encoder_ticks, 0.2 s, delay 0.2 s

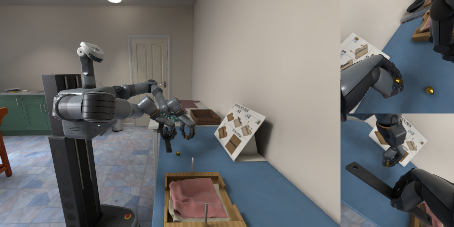R joints 89 54 -88 134 49 -73 94, 472 31 147, 0 0 -100, 96 27 1, 20, tips 16 27 123, 25 63 125, 6 64 124, -14 42 56. L joints 78 77 -89 124 54 -46 60, 574 141 111, 0 0 -100, -93 36 0, 13, tips 17 -31 123, 25 -60 124, 6 -60 124, -13 -55 121. Torso joints 594. Base. Camera 646 -807 502, -18 95 -25, 98 18 0
3060,2660,1045,3569,2606,1221,3112,20,16,27,123,25,63,125,6,64,124,-14,42,56,2935,2925,1040,3458,2664,1524,2731,13,17,-31,123,25,-60,124,6,-60,124,-13,-55,121,594,0,0,2048

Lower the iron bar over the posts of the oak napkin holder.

3065,2798,1074,3573,2675,1284,2999,5,19,52,114,24,49,120,6,52,119,-13,42,56,2963,2905,1057,3461,2674,1459,2797,0,20,-50,117,24,-50,120,6,-51,120,-13,-55,121,593,0,0,2048
